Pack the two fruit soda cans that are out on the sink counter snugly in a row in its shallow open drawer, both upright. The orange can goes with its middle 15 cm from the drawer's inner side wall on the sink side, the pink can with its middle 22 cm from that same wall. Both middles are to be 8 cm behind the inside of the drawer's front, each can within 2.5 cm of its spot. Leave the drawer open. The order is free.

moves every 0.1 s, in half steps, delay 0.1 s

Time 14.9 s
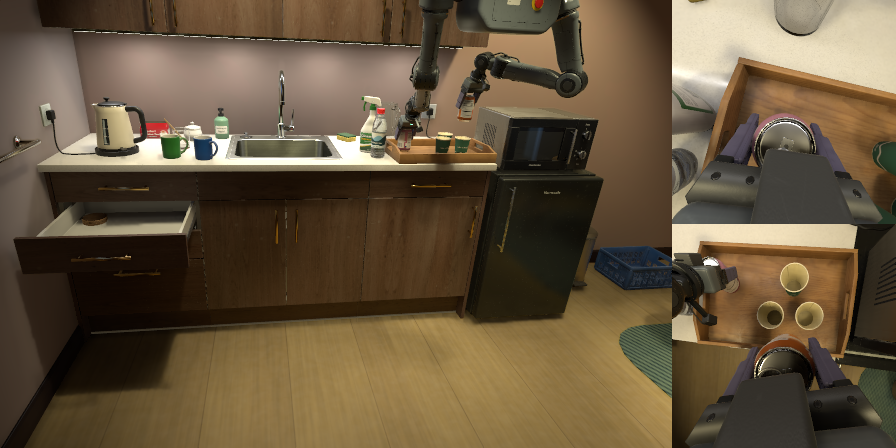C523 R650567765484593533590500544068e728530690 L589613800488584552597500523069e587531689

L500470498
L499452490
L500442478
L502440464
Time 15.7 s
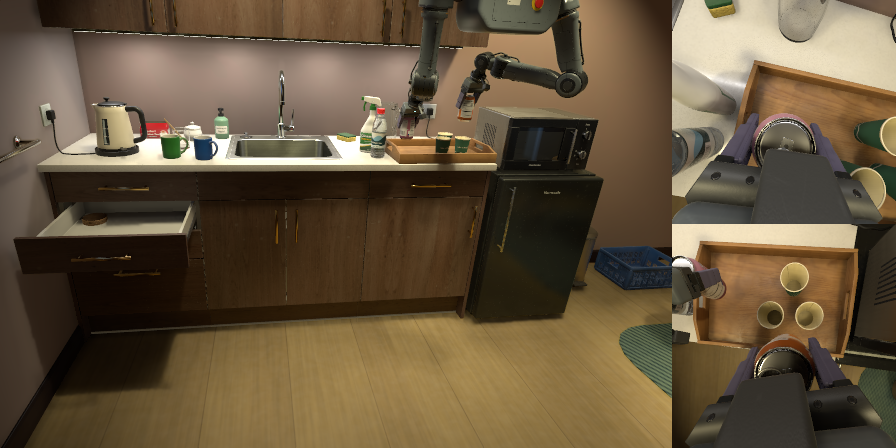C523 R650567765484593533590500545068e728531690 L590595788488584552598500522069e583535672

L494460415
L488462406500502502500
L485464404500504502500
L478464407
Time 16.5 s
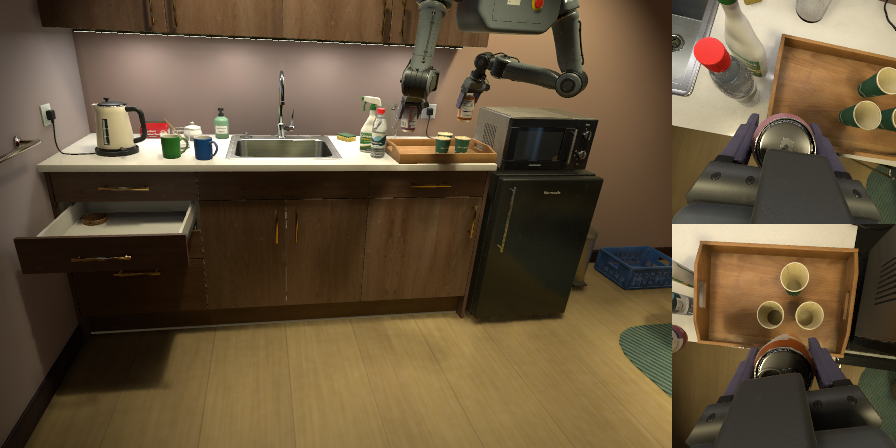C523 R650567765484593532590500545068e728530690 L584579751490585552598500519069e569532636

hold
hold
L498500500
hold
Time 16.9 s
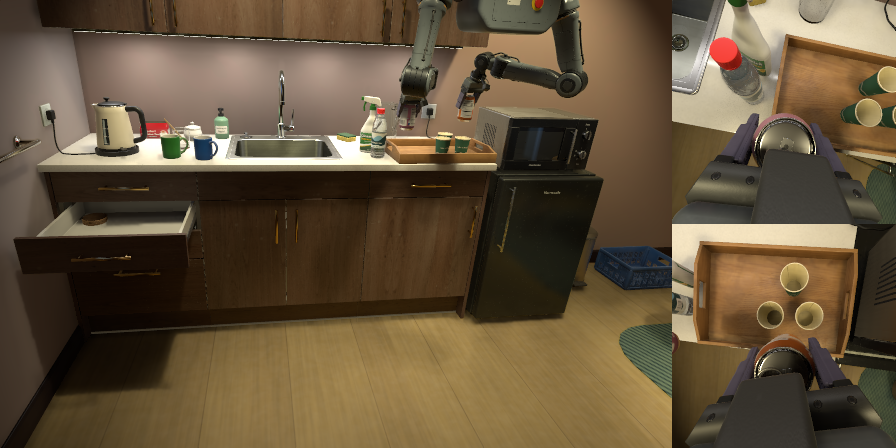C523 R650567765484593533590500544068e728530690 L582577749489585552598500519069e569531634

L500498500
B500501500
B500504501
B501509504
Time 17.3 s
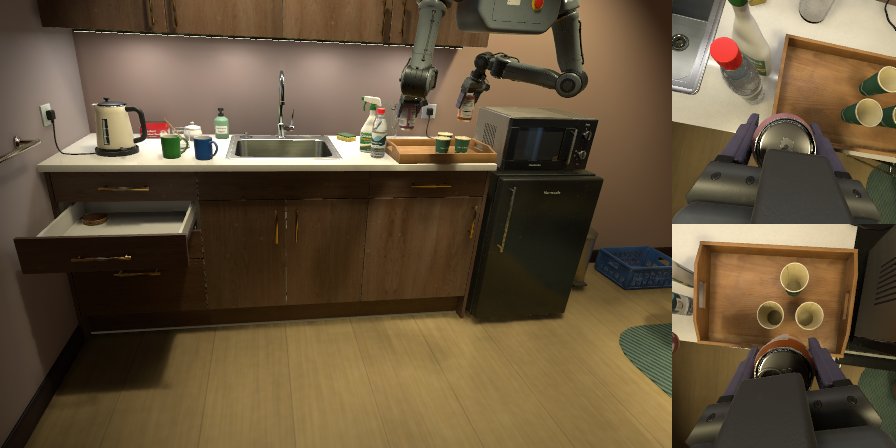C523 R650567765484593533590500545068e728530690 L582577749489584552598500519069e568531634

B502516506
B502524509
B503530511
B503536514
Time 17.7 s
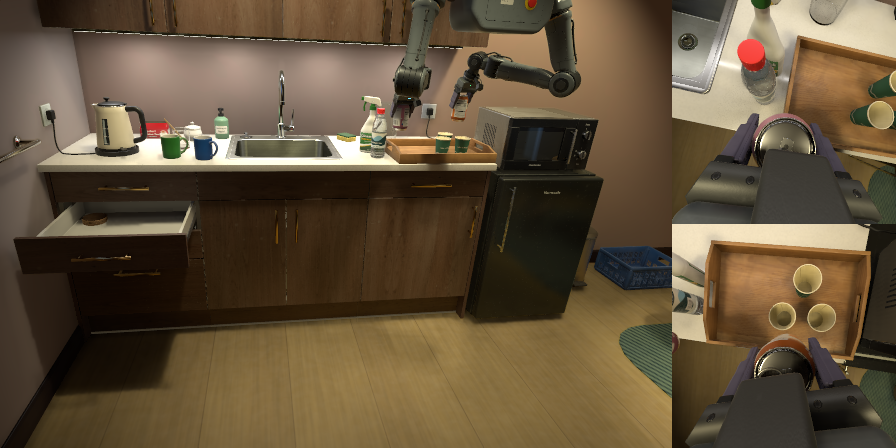C523 R640567764483593532589500547068e721530690 L572577746488585552598500521069e563531631

B504542516
B504547518
B504552520
B505556521
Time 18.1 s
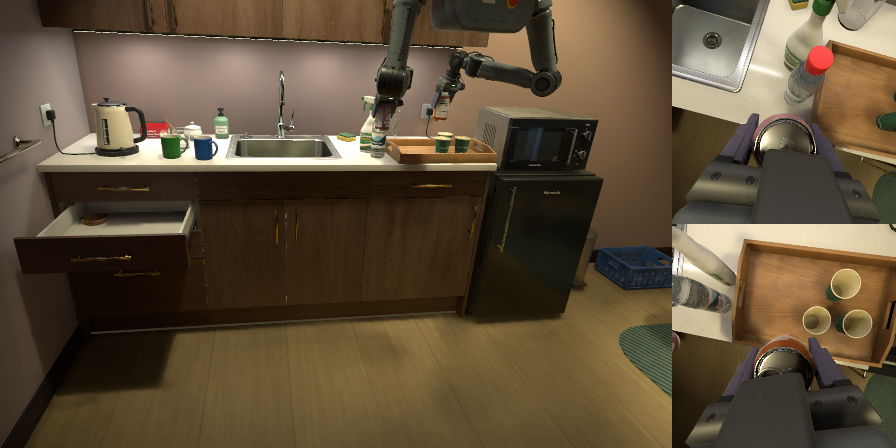C523 R616567758481593531586500551068e702530689 L550577737485584552596501526069e547531623

B505560523
B505563524
B505567526
B506569526
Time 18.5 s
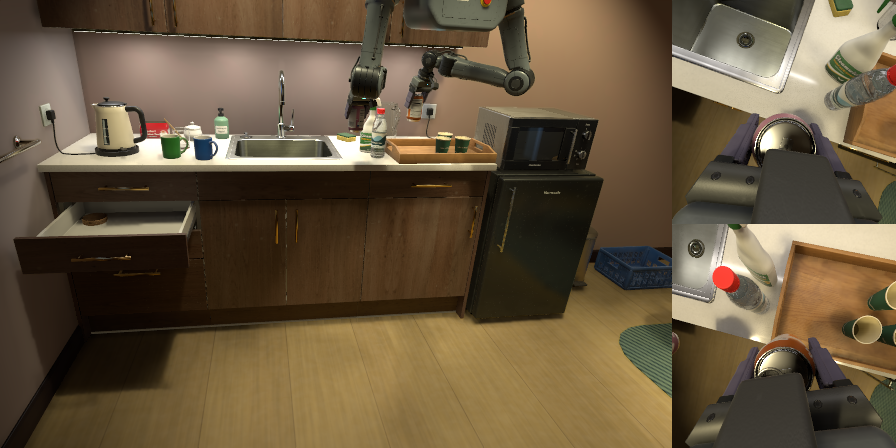C523 R584567749479593530582500557068e675530686 L519577723482585550594500533069e525531609

B506570527
B505571527
B505571527
B506571527
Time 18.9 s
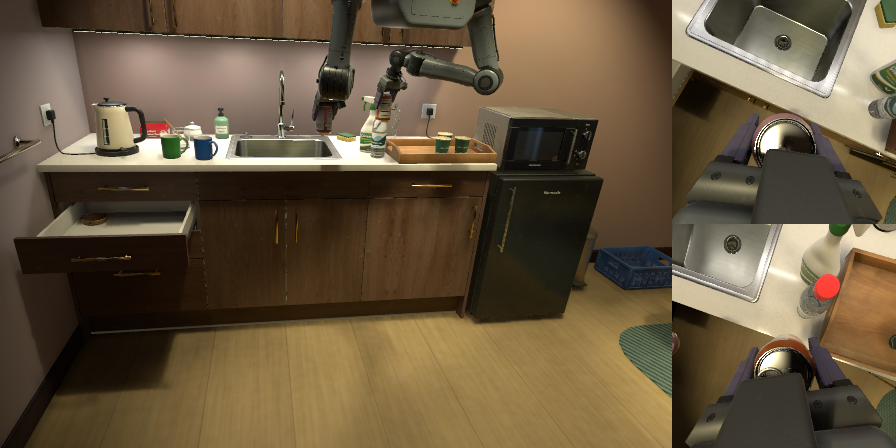C523 R547567735477593528577500564068e644530681 L485577704478584549591500541069e501531591

B506570527
B505568526
B505565525
B505562524
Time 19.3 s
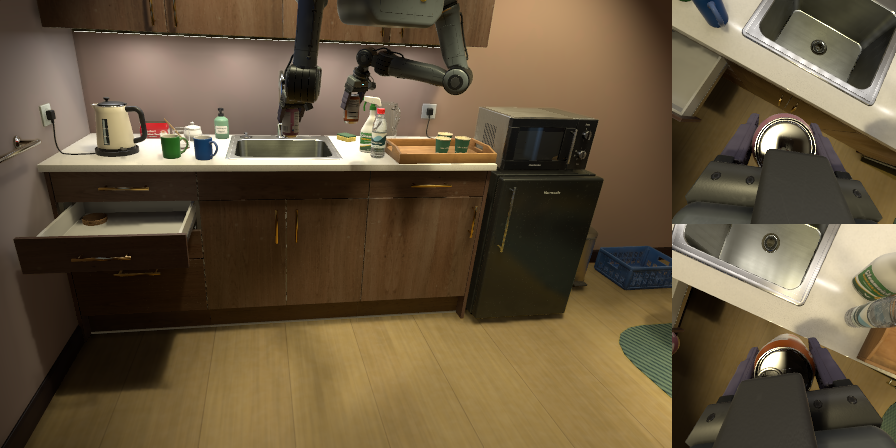C523 R512567719475593526572500570068e613530672 L452577682474585547588501548069e478531571

B505559523
B505555521
B504551519
B504545517
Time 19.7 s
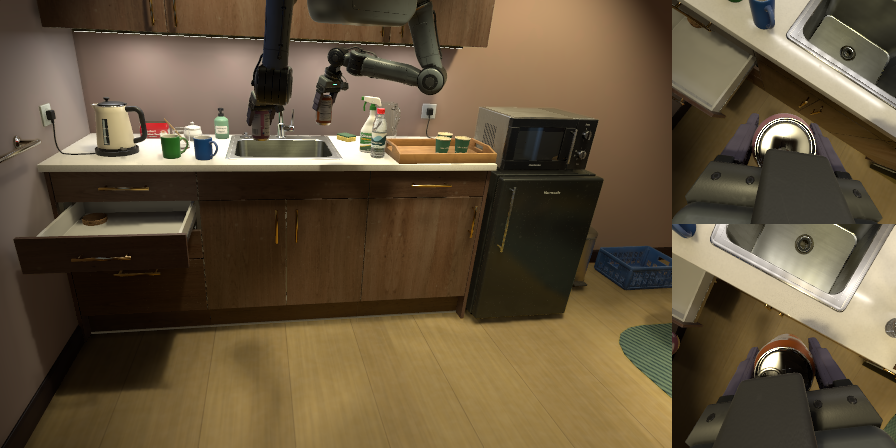C523 R485567703473593524567500574068e588530663 L427577663471585545584501554069e460531552

B504540515
B503534513
B502528511
B502521509
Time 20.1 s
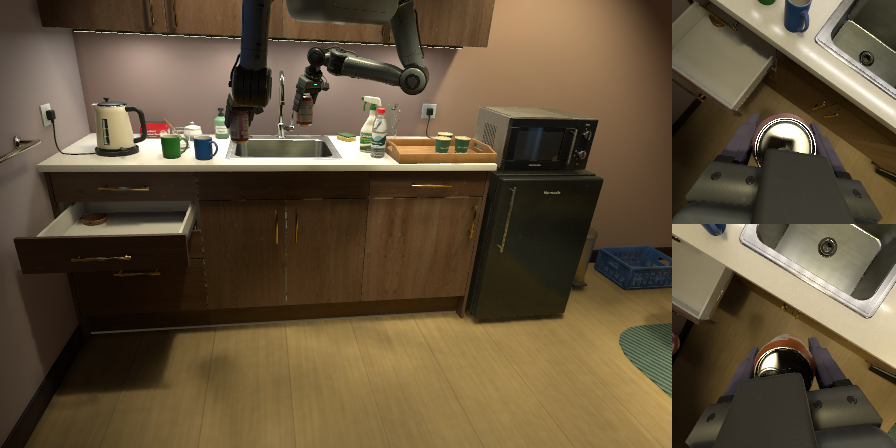C523 R467567691472593523563500577068e570530656 L411577648469584543582501558069e448531539

B502515506
B501508503
hold
hold
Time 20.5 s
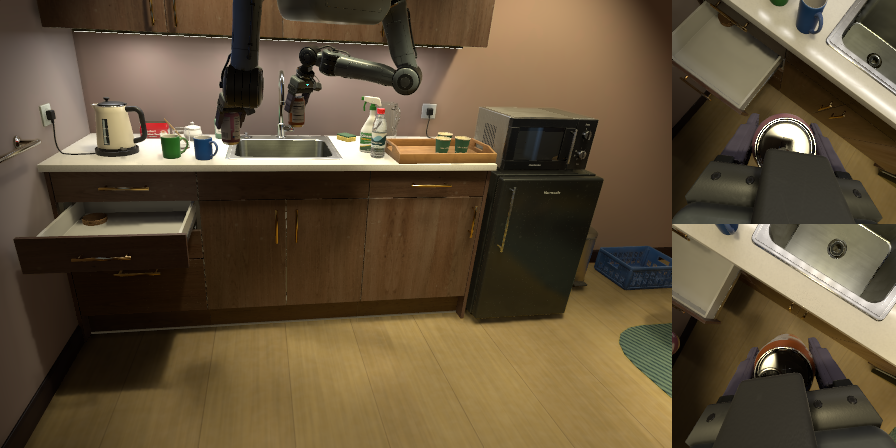C523 R461567687471593523562500578068e564530653 L406577644468585543581501559069e444531534

hold
hold
hold
hold
R500500500
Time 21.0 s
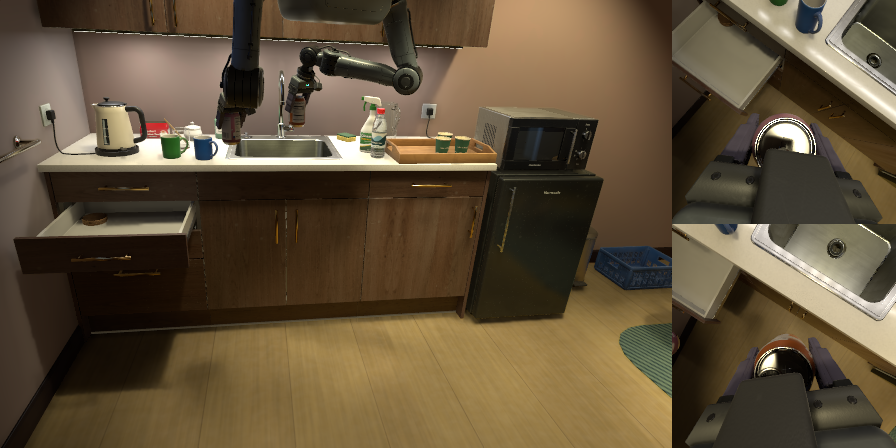C523 R462567688471593523562500578068e564530653 L407577644468585543581501559069e444531534

R500504500 L500504500
R500510500e500514500 L500510500e498512500
R500516500e498524498 L500516500e496522500
R500522500e498530498 L498522500e498528500
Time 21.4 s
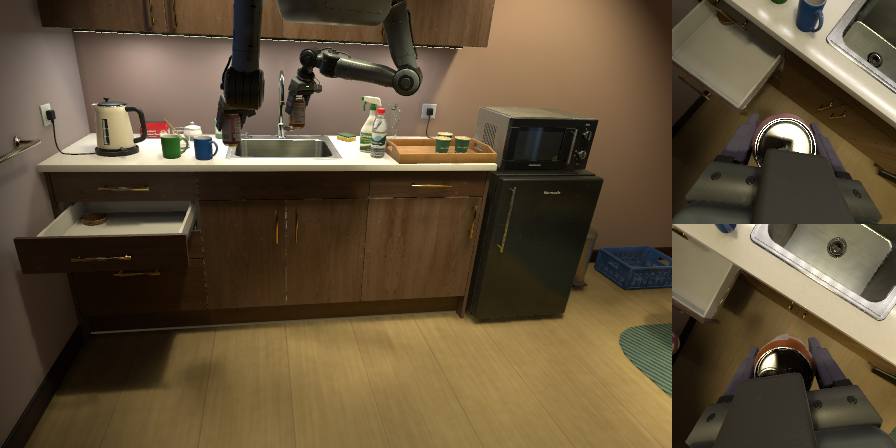C523 R462570688471593523562500578068e564531653 L407579644468585543581500559069e444532534

R500528500e500532500 L500528500e500532500
R500536500e500538500 L500536500e498538500
R500540500e500540500 L500542500e500540500
R500546502e502540500 L498546500e504540500
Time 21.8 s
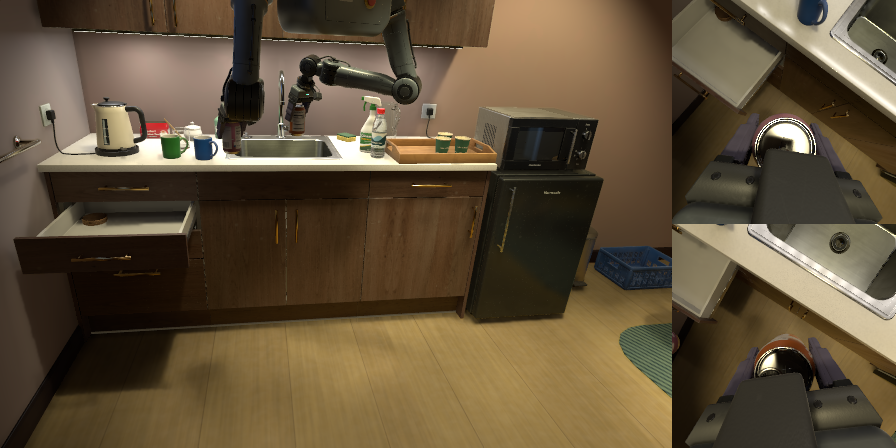C523 R461577687471593523562500578068e564539653 L406587644468585543581501559069e444539534

R500546500e502540500 L500546500e504540500
R500542500e500540500 L500542500e500540500
R500536500e500540500 L500538500e498540500
R498538500e500540500 L500540500e500540500
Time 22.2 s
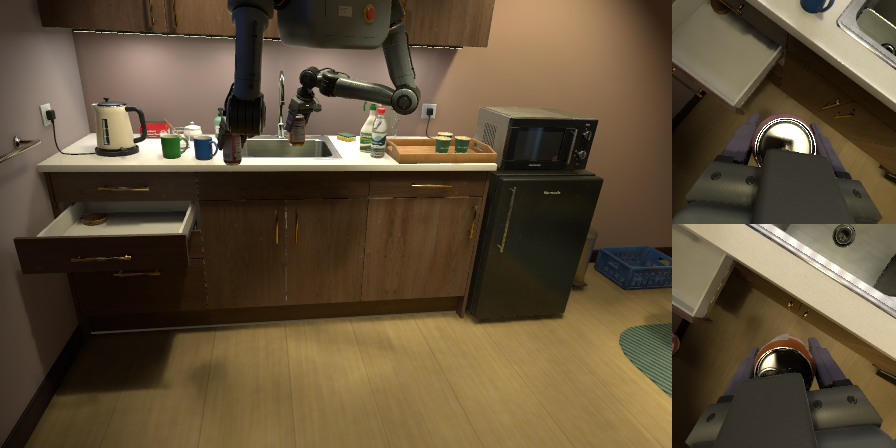C523 R462587688471593523562500578068e564547653 L407597644468585543581500559069e444548534

R500540500e500540502 L500540500e500540500
R500536500e500540500 L498536500e498540500
R500536500e500540498 L498536500e498540500
R500536500e498540498 L500536500e498540500
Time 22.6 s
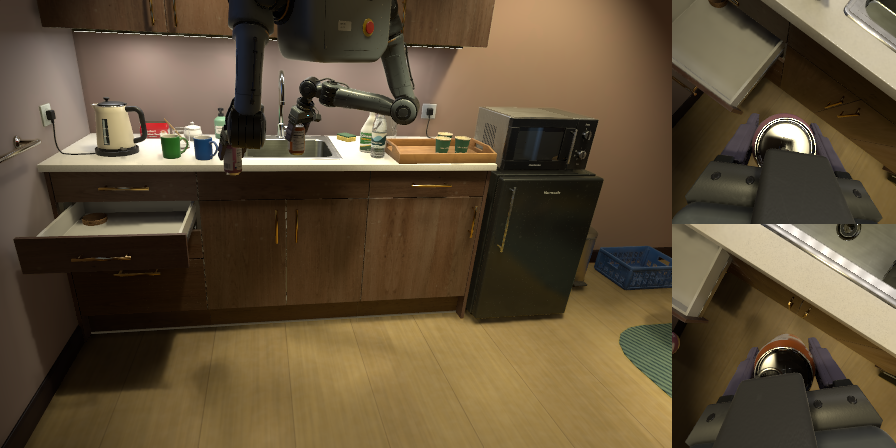C523 R462596687471593523562500578068e564556653 L406606644468585543581500559069e444557534

R500538500e500540500 L500538500e500540500
R500538500e500540500 L500538500e500540500
R498540500e500540500 L500540500e500540500
R500538500e500540500 L500538500e500540500
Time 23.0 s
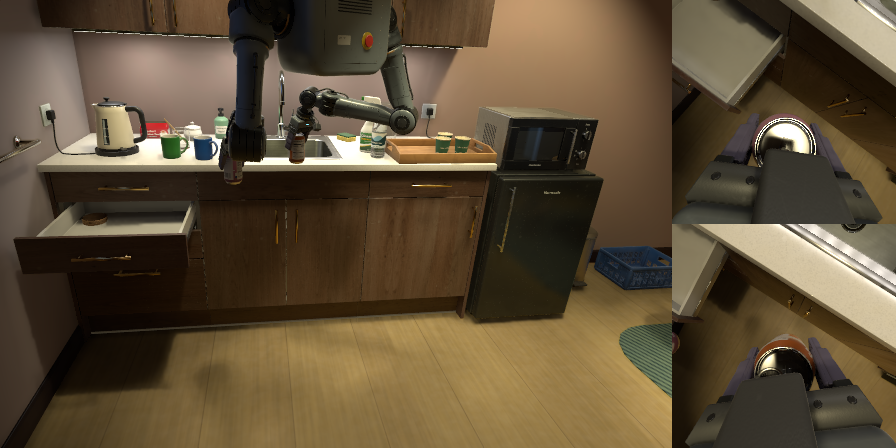C523 R461605687471593523562500578068e564565653 L407615644468584543581501559069e444566534

R500536502e500540500 L500536500e498540500
R500536500e500540498 L500536500e498540500
R500536500e500540500 L498536500e498540500
R500540500e500540500 L498540500e500540500
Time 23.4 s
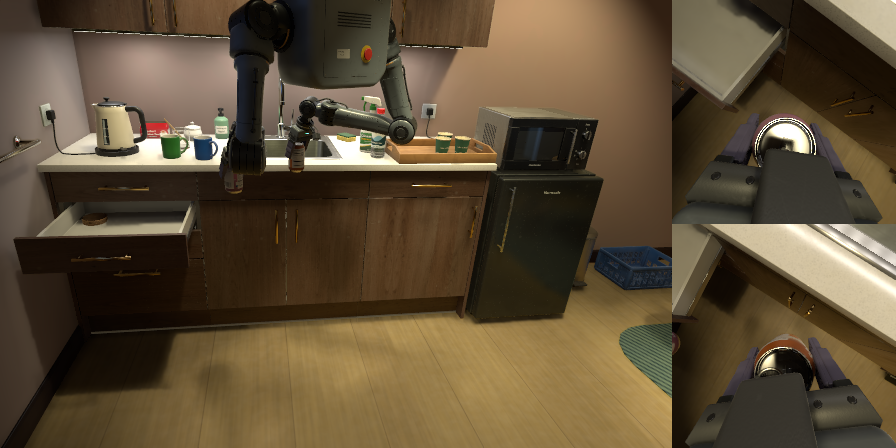C523 R461614687471593523562500578068e564574653 L407624644468585543581501559069e444575534

R500540500e500540500 L500540500e500540500
R500538500e500540500 L500538500e500540500
R500536500e498540498 L500536502e498540500
R500536502e498540500 L500536500e498540500
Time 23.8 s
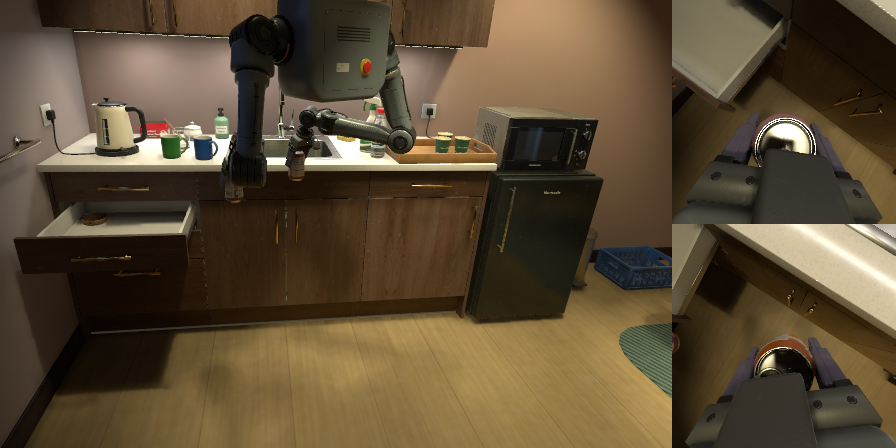C523 R462623687471593523562500578068e564583653 L407633644468585543581500559069e444584534

R500538502e500540500 L500540500e500540500
R498538498e500540500 L500538500e500540500
R500536500e500540502 L500536500e498540500
R500536502e500542498 L500536500e498540500
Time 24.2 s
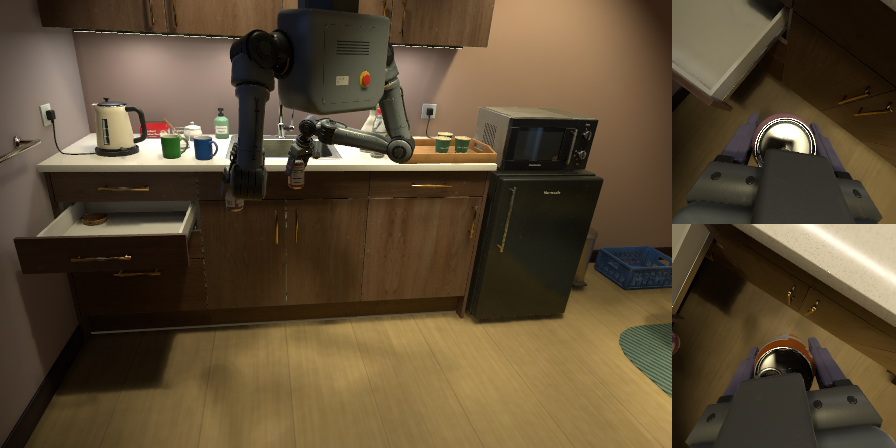C523 R461632687471593523562500578068e564592653 L407642644468585543581500559069e444593534

R500540500e500542498 L498538500e500540500
R500540500e500540502 L498540500e500540500
R500538500e500540500 L500540502e500540500
R500536500e500540500 L500538500e498540500
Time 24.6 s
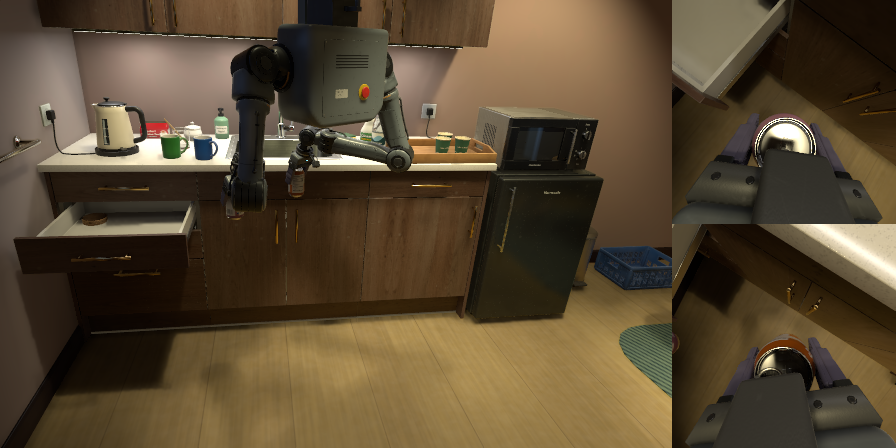C523 R461641687471593523562500578068e564601653 L406651644468585543581500559069e444602534

R500538500e500542498 L500538500e498540500
R498538500e500542500 L500538500e500540500
R500538500e500540500 L500538500e500540500
R500538502e500540500 L500538500e498540500
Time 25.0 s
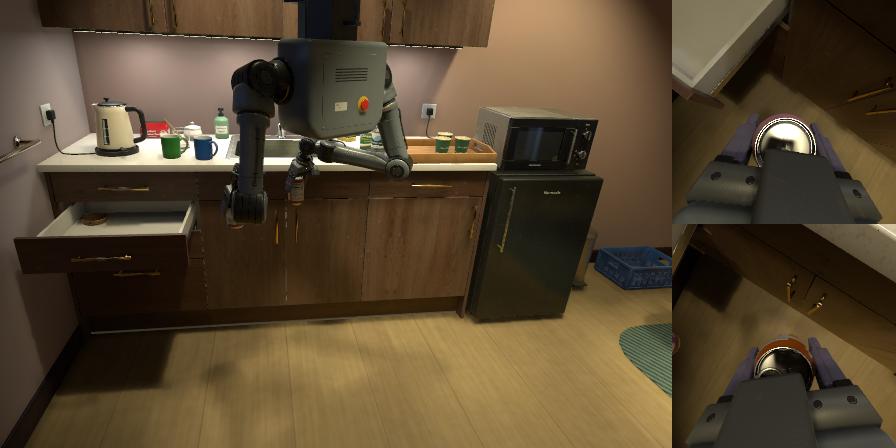C523 R461650687471593523562500578068e564610653 L407660644468585543581500559069e444611534

R500538500e500540500 L500538500e498540500
R500538500e500540500 L498538500e500540500
R500536500e500540500 L498536500e498540500
R500530500e498542498 L500530500e496540500
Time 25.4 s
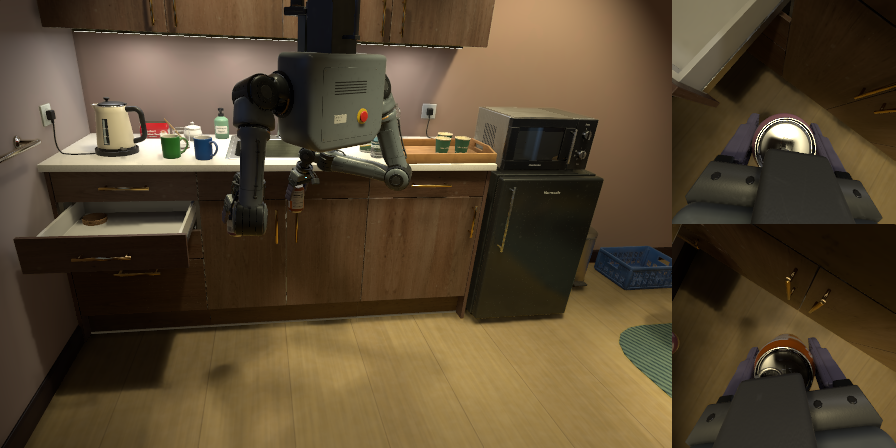C523 R462659688471593523562500578068e564619653 L406668644468585543581501559069e444620534

R500524500e496540498 L500524500e494538499
R500518500e498528498 L500516502e496526502
R500510502e500514500 L500510502e500514502
R500504502 Le500504500
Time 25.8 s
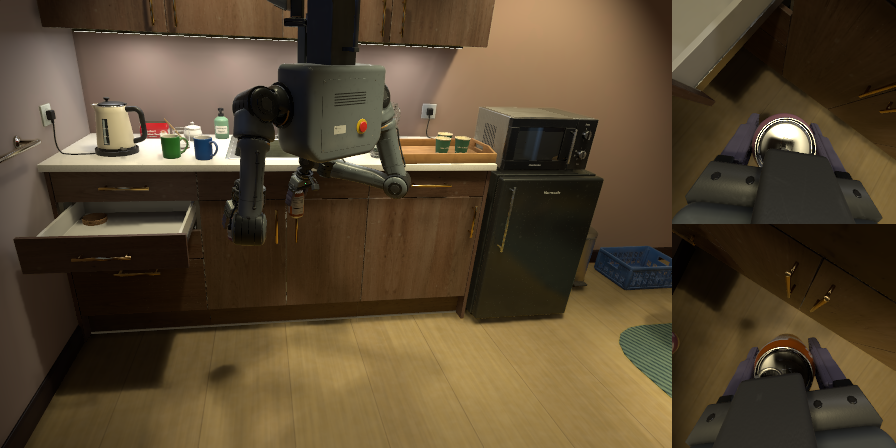C523 R462664687471593523562500578068e564627652 L406673644468584543581501559069e443627534

L500502500
hold
hold
L481492506500498500500
L458480513500496498500
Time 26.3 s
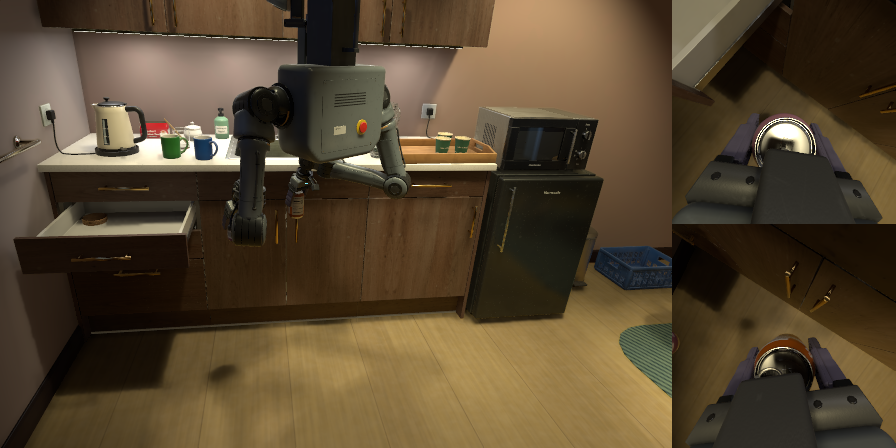C523 R462664687471593523562500578068e564627653 L406674644468584543581501559069e444628534

L431470520500494498500
R498498502 L411464522500490500500
L399462519502486502500
L394464514502486500500
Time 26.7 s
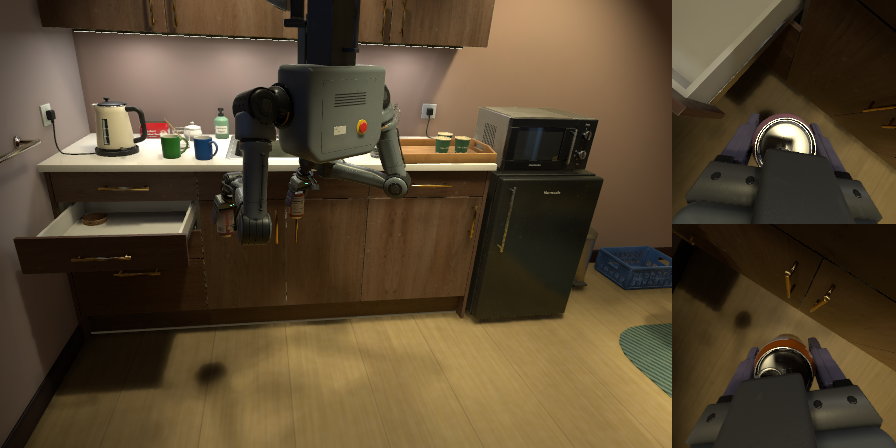C523 R462664687471593523562500578068e564627653 L393668648467585541578500563069e445631542

L392468510500484500500
L393472506500482500500
L387474501500482502500
L388478497500482502500
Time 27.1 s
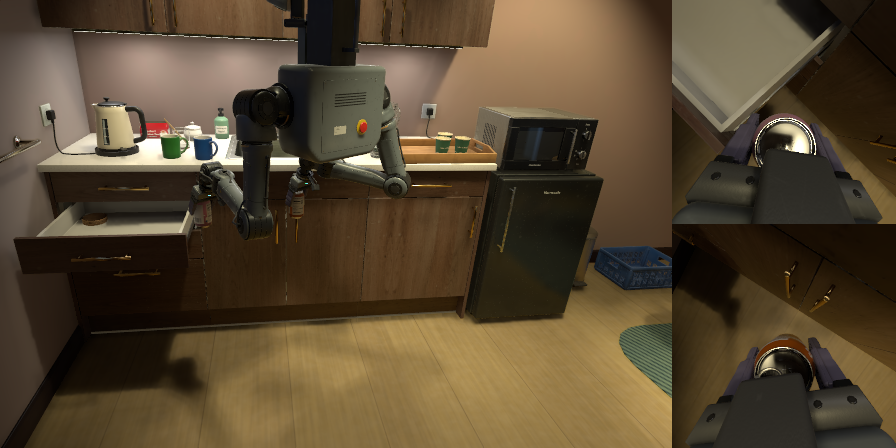C523 R462664688471593523562500578068e564627653 L369662650462585537569499572069e442633558

L388484493500482500500
L388488491500480500500
L389492487500480500500
L387496483500482502500
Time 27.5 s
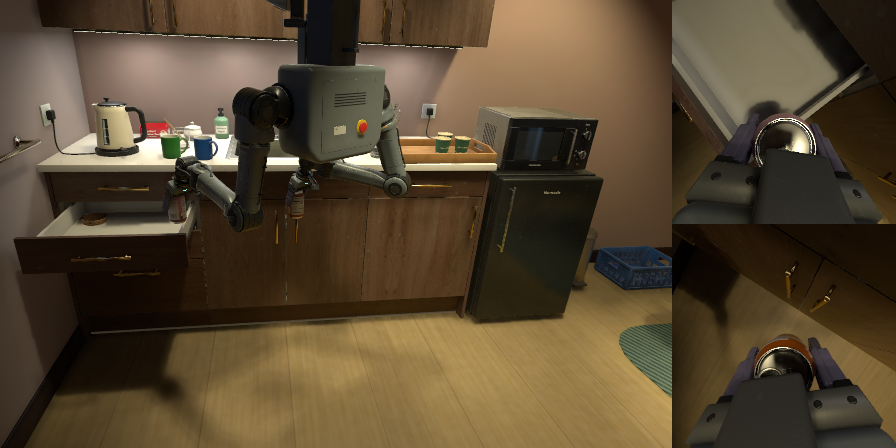C523 R462664688471593523562500578068e564627653 L344659649457585531558499581069e432632571

L389504483500484502500
L391510482500484500500
L396518480500486500500
L402526479500488502500
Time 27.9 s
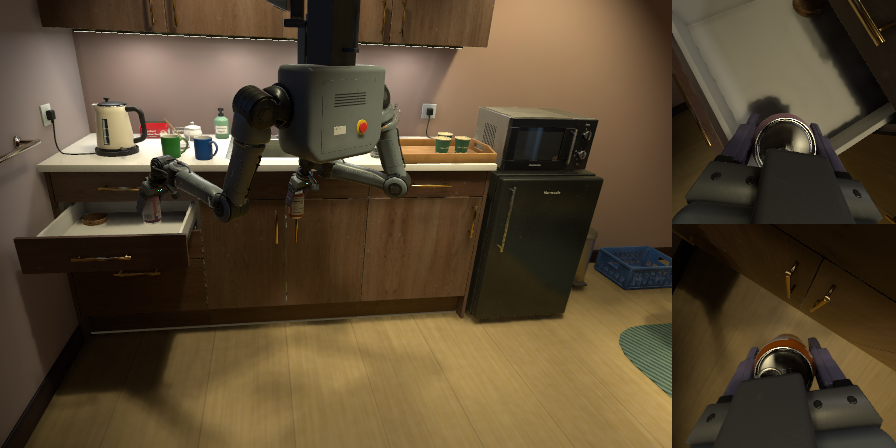C523 R462664687471593523562500578068e564627653 L320660645454585526548499588069e418627579

L414536478500490502500
L426544482500494500500
L440552483500496500500
L453558487
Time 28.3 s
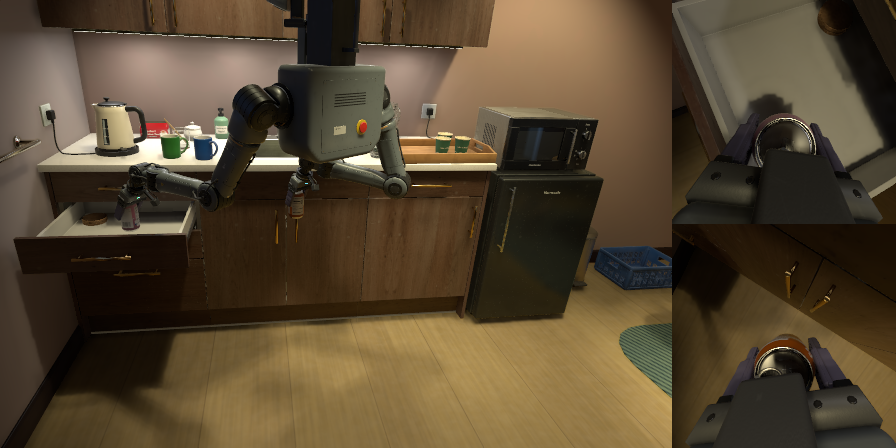C523 R462664687471593523562500578068e564627653 L301668641452585522541499591069e406620585

L467562490
L479562492
L490552497
L496538498
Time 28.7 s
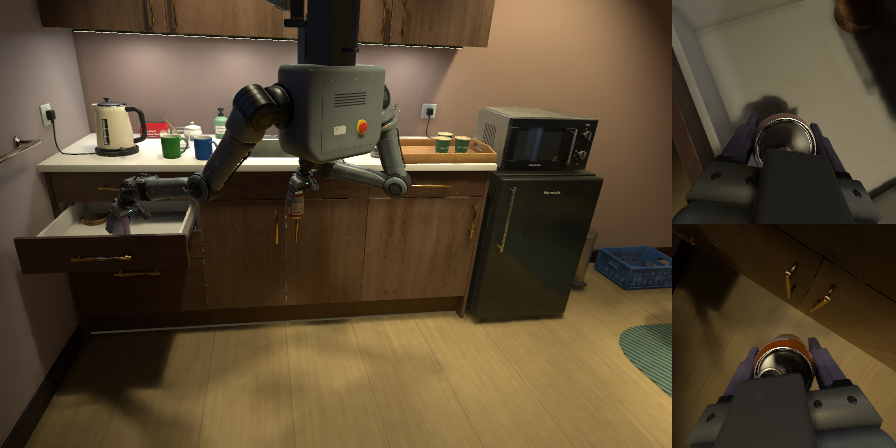C523 R461664687471593523562500578068e564627653 L293682639452585522540499592069e398614587

L500526498
L500518498
L498510500
hold
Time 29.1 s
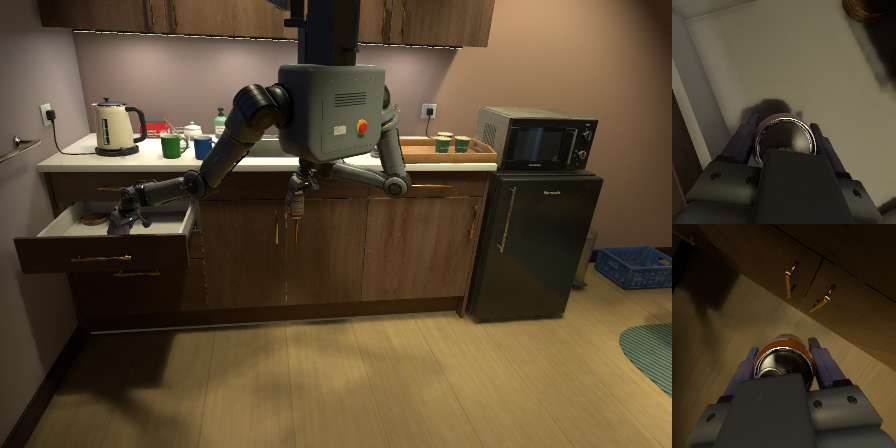C523 R462664687471593523562500578068e564627653 L292688639451584522540500592069e396612589

hold
hold
L502498500500500500500
hold
hold
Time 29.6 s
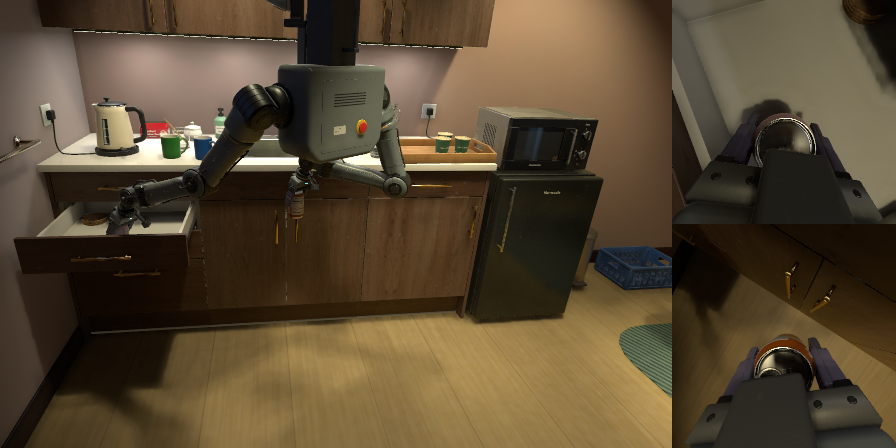C523 R461664688471593523562500578068e564627653 L292688639451584522540500592069e395612589

hold
hold
L498500500500500500525
hold
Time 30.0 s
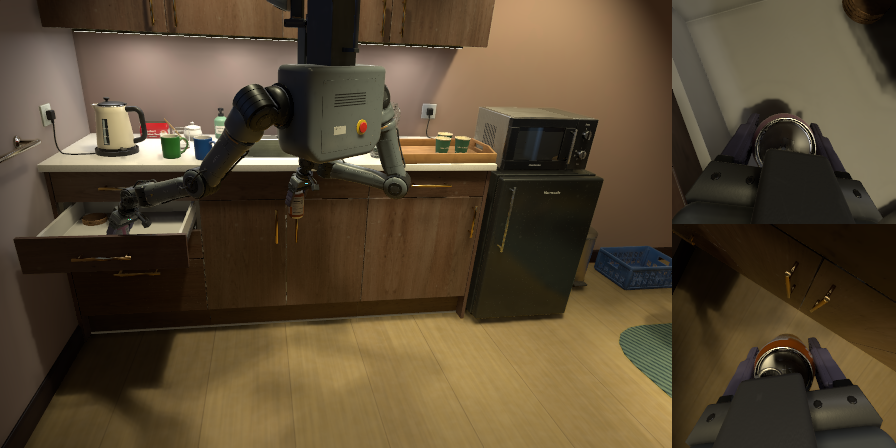C523 R461664688471593523562500578068e564627653 L292688639451584522540500592069e396612589

hold
hold
hold
L502502500
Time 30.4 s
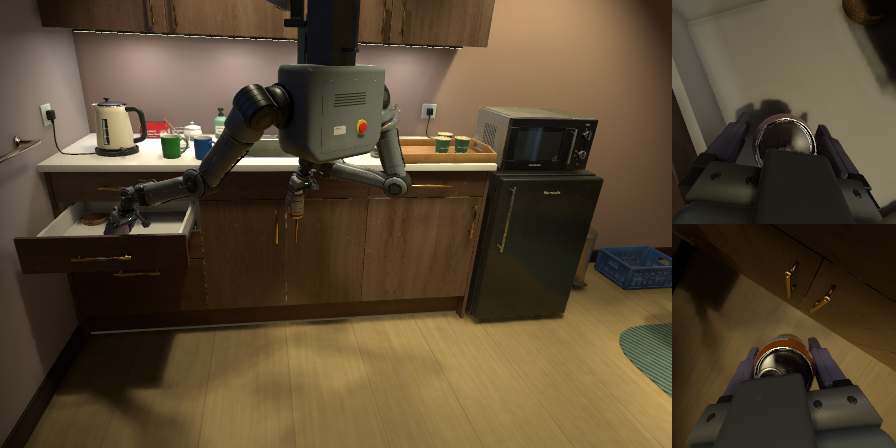C523 R461664688471593523562500578068e564627653 L292688639451584522540500592094e395612589

hold
L504496500
L506488499
L506474497
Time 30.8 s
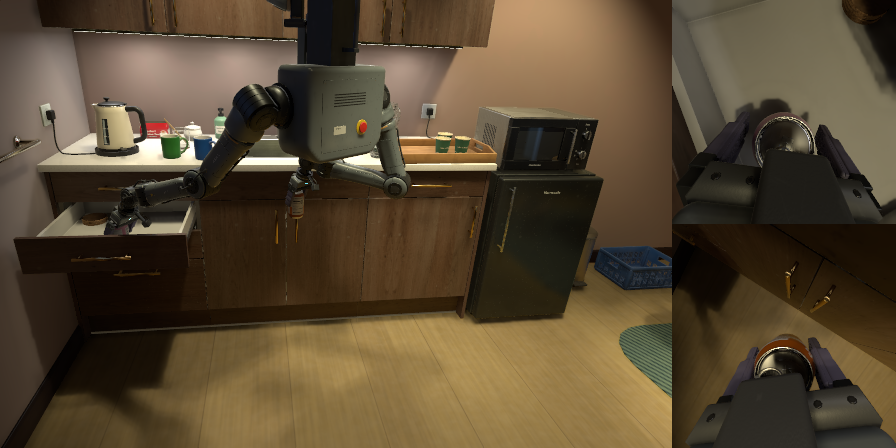C523 R461664688471593523562500578068e564627653 L292687639451584522540500592094e396612588

L506456497
L506440497
L508432497
L508428497
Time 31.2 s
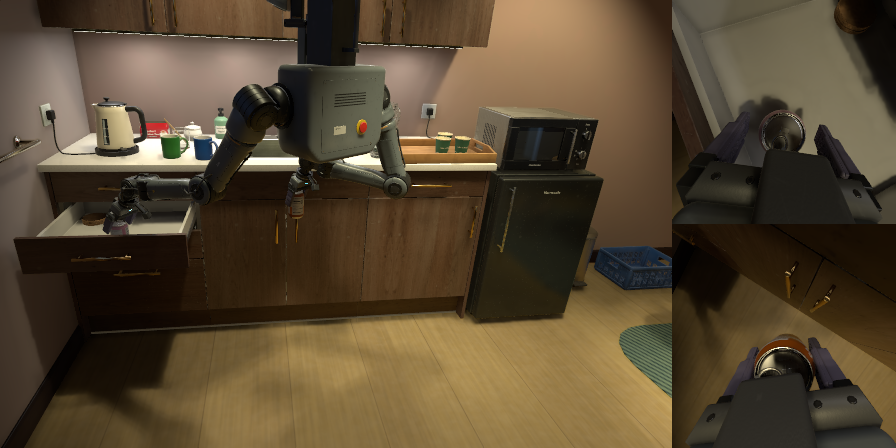C523 R461664688471593523562500578068e564627653 L294676638451584522540500592094e400616586

L508432497
L506446499
L504466498
L502484500
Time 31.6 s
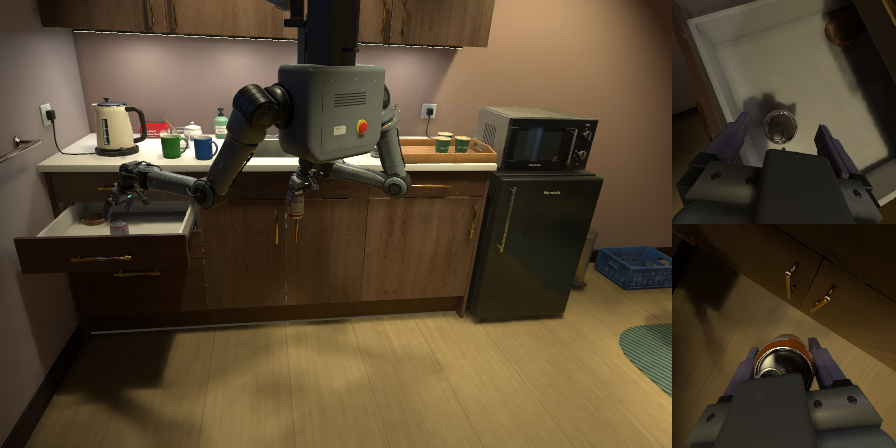C523 R461664688471593523562500578068e564627653 L296663637451584522540500592094e403619584

hold
hold
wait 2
B500500503
B500500509
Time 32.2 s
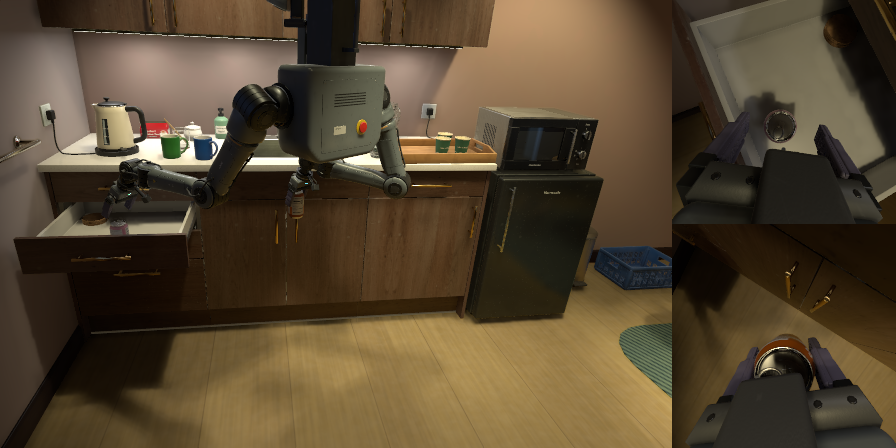C523 R461664688471593523562500578068e564627653 L296662637451584522540500592094e403619584

B500499518
B501499528
B501499537
B501499545
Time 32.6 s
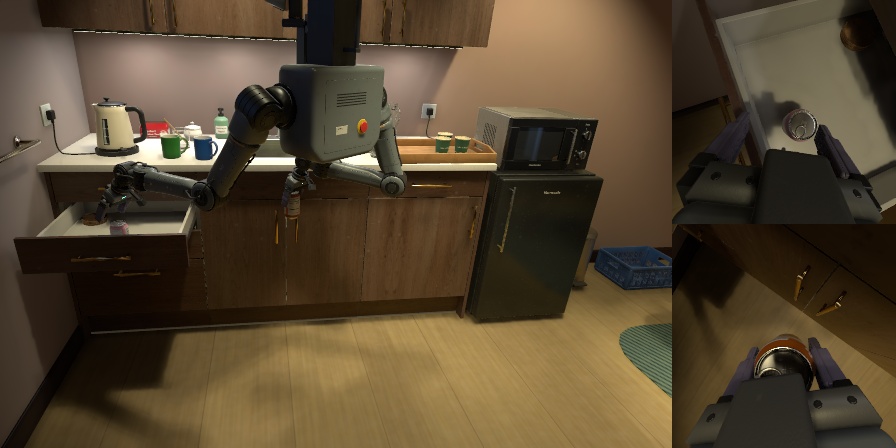C523 R456664685470593521557500582068e561627656 L294662624450584518534500594094e404619579

B501499553
B501499559
B502498565
B502498570
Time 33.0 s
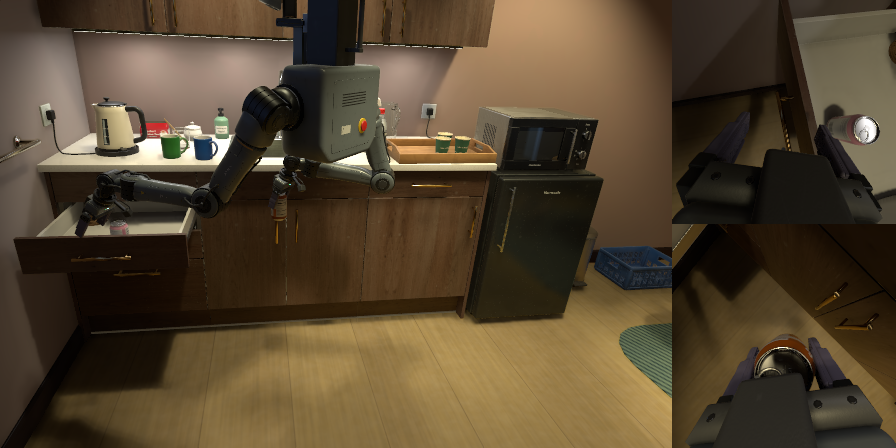C523 R442664678467593515542500591068e551627667 L293662591447584510518500598094e409619566

B502498575
B501498577
B501498579
B502498580
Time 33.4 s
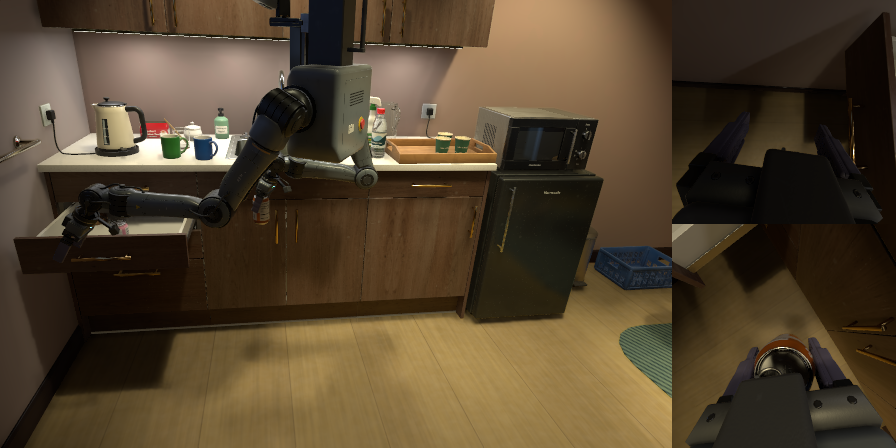C523 R425664664464593507520500598068e534627678 L300662545446584497495500600094e418619548

B502498579
B502498577
B502498575
B501498572
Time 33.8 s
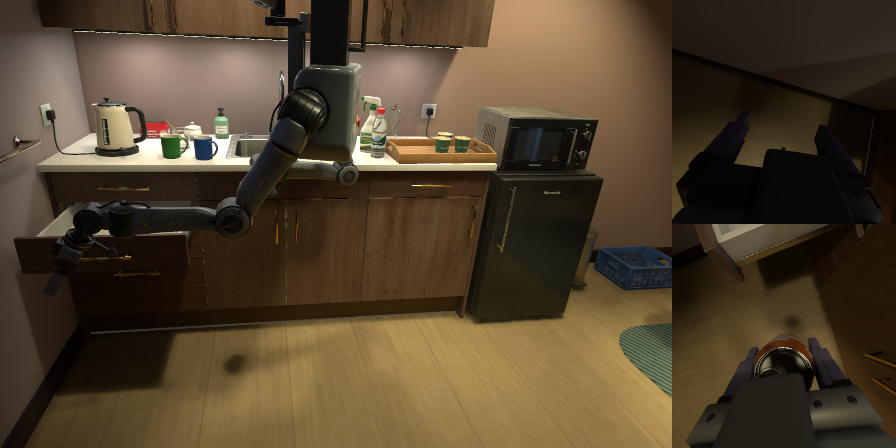C523 R411664646464593499496500600068e514627686 L318662500448584485471500596094e433619532

B501498567
B501498562
B501498555
B501499547
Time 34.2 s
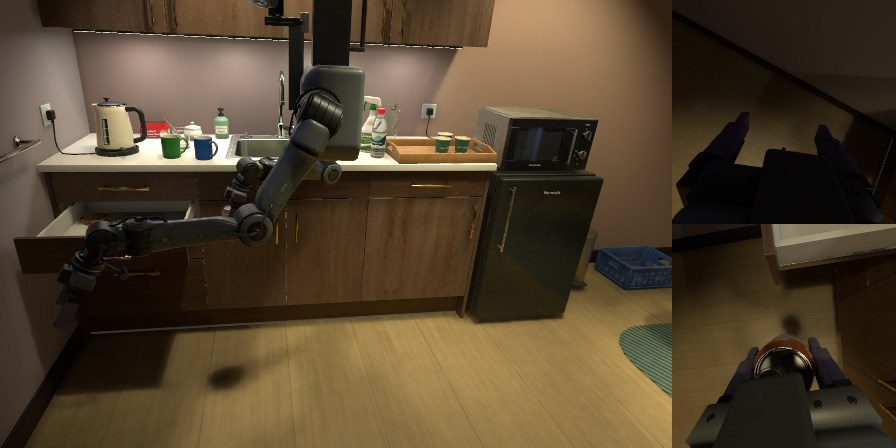C523 R404664629465593491476500597068e495627689 L342662468453584474452500588094e449619521

B501499539
B501499531
B501499523
B501500513
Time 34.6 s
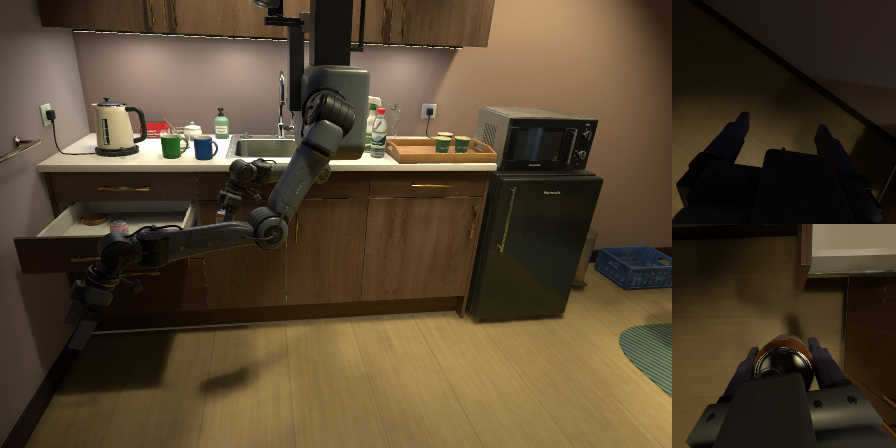C523 R401664619466593487465500594068e484627689 L358662452456584469442500582094e459619516

hold
hold
hold
hold
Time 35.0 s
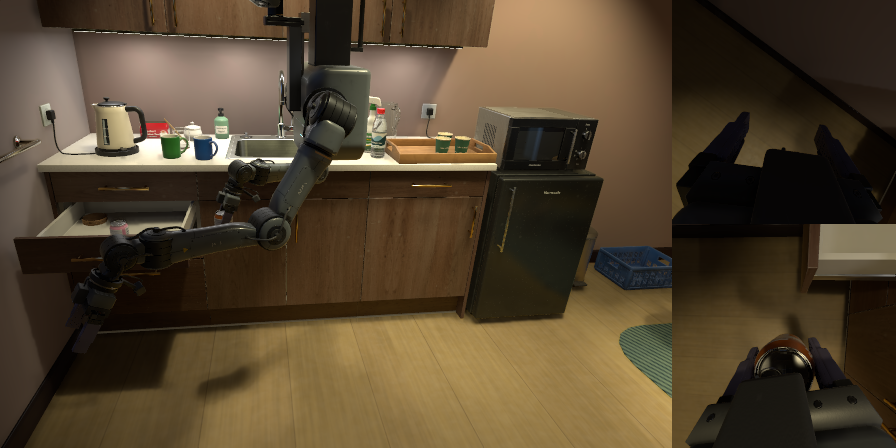C523 R400664618466593487464500593068e482627689 L360662450456584469441500581094e460619515

hold
R484488502
R463476504500502500500
R439466507500506500500
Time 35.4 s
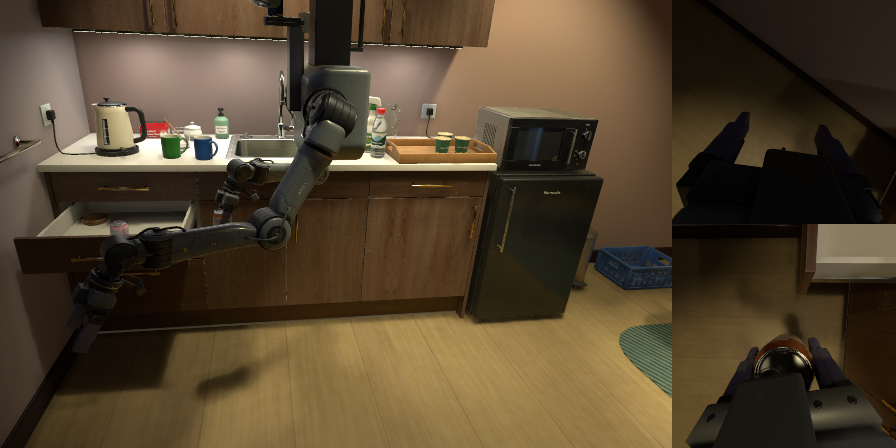C523 R398663618466593487464500593068e483628687 L360662450456584469441500581094e460619515

R418458511500508500500
R406458515500508500500
R401464517500510500500
R399470521500512502500
